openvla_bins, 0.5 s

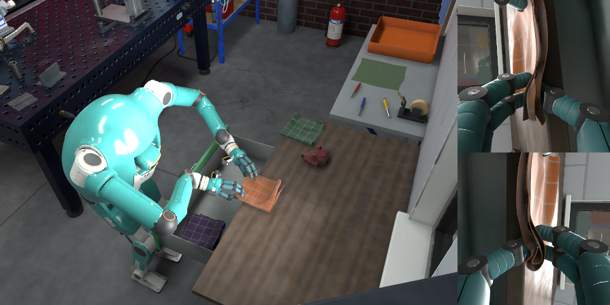R 50 175 1649, 95 30 7, 25 -66 -71, 0, tips 0 -7 143, 12 8 145, -12 8 145. L 104 104 1718, 56 74 -37, -13 52 84, 0, tips 0 7 143, 12 -8 145, -12 -8 145. Base. Camera 2078, -4 -71 -70

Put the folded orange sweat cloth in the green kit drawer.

128 125 125 131 123 133 0 128 128 128 128 128 128 128 128 128 127 124 125 131 123 133 0 128 128 127 128 129 127 128 129 127 128 128 128
